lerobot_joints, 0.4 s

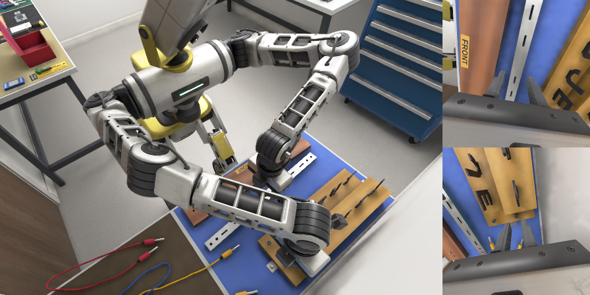R joints 105 -1 -119 44 -58 82 -54, 573 -37 819, -1 0 -100, 100 4 -1, 22. L joints 108 21 -110 104 104 -74 -7, 398 45 786, 0 1 -100, 100 9 0, 45. Torso joints 237. Base. Camera 631 -213 1439, -53 29 -79, 56 82 -7
{"right_j1.pos": 105.1, "right_j2.pos": -0.7, "right_j3.pos": -119.1, "right_j4.pos": 43.9, "right_j5.pos": -58.1, "right_j6.pos": 82.3, "right_j7.pos": -54.0, "right_grip.pos": 20, "left_j1.pos": 107.9, "left_j2.pos": 21.1, "left_j3.pos": -109.7, "left_j4.pos": 104.0, "left_j5.pos": 103.8, "left_j6.pos": -74.1, "left_j7.pos": -6.6, "left_grip.pos": 41, "t1.pos": 236.6, "forward.pos": 0.0, "left.pos": 0.0, "turn_left.pos": 0.0}

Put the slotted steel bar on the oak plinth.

{"right_j1.pos": 103.1, "right_j2.pos": -0.4, "right_j3.pos": -119.7, "right_j4.pos": 44.8, "right_j5.pos": -59.1, "right_j6.pos": 79.9, "right_j7.pos": -53.6, "right_grip.pos": 20, "left_j1.pos": 107.2, "left_j2.pos": 21.0, "left_j3.pos": -110.1, "left_j4.pos": 104.1, "left_j5.pos": 103.0, "left_j6.pos": -73.5, "left_j7.pos": -6.4, "left_grip.pos": 41, "t1.pos": 236.6, "forward.pos": -0.1, "left.pos": 0.0, "turn_left.pos": 0.0}
